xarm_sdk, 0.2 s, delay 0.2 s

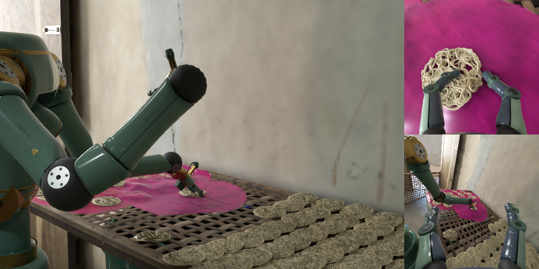R 379 -76 1169, -18 98 -7, 91 20 36, 83, tips 0 -50 96, 0 49 97. L 423 484 781, 46 55 -70, 67 -73 -14, 29, tips 0 20 96, 0 -20 97. Camera 438 -1083 1240, 0 99 -17, 100 0 2
right.set_servo_cartesian([378.6, -75.5, 1168.9, 100.8, -68.4, -179.5])
right.set_gripper_position(850)
right.move_thumb(0.0, -49.5, 96.4)
right.move_index(0.0, 49.0, 96.9)
left.set_servo_cartesian([423.2, 484.4, 780.8, -168.7, -44.7, 34.5])
left.set_gripper_position(300)
left.move_thumb(0.0, 19.9, 96.3)
left.move_index(0.0, -20.3, 96.6)

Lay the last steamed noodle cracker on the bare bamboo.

right.set_servo_cartesian([379.3, -75.1, 1168.7, 100.9, -68.4, -179.6])
left.set_servo_cartesian([422.8, 484.8, 778.1, -168.8, -44.4, 34.7])
left.set_gripper_position(86)
left.move_thumb(0.0, 14.9, 96.3)
left.move_index(0.0, -15.3, 96.6)
